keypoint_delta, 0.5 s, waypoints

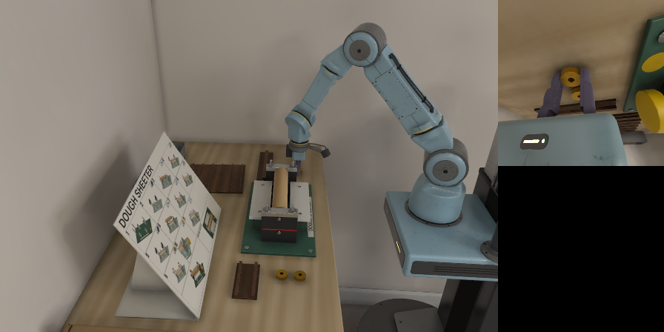R 163 767 1292, 0 100 0, -12 0 -99, 27. Base. Camera 783, 0 50 87, 100 1 0

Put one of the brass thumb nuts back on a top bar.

R502477500494499490506499509
